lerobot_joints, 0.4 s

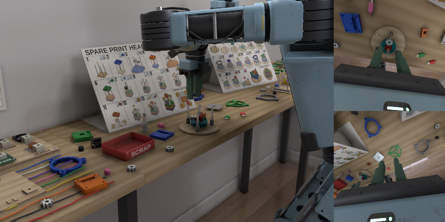R joints 125 71 -87 115 -77 104 -100, 401 -364 298, 1 0 -100, -57 -82 -1, 23. L joints 104 14 -95 105 -97 86 -106, 393 -3 118, 1 0 -100, -30 -95 0, 33. Torso joints 465. Base. Camera -1 1096 429, 39 -87 -30, -91 -41 0
{"right_j1.pos": 125.4, "right_j2.pos": 71.0, "right_j3.pos": -87.2, "right_j4.pos": 115.1, "right_j5.pos": -77.2, "right_j6.pos": 103.8, "right_j7.pos": -99.7, "right_grip.pos": 21, "left_j1.pos": 104.0, "left_j2.pos": 14.0, "left_j3.pos": -94.7, "left_j4.pos": 105.4, "left_j5.pos": -96.6, "left_j6.pos": 85.6, "left_j7.pos": -105.8, "left_grip.pos": 30, "t1.pos": 465.2, "forward.pos": 0.0, "left.pos": 0.0, "turn_left.pos": 0.0}

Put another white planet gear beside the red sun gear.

{"right_j1.pos": 125.5, "right_j2.pos": 70.9, "right_j3.pos": -87.1, "right_j4.pos": 115.2, "right_j5.pos": -77.1, "right_j6.pos": 104.0, "right_j7.pos": -99.5, "right_grip.pos": 21, "left_j1.pos": 105.1, "left_j2.pos": 17.8, "left_j3.pos": -95.3, "left_j4.pos": 108.5, "left_j5.pos": -96.0, "left_j6.pos": 85.1, "left_j7.pos": -101.3, "left_grip.pos": 30, "t1.pos": 464.7, "forward.pos": 0.1, "left.pos": -0.2, "turn_left.pos": 0.0}
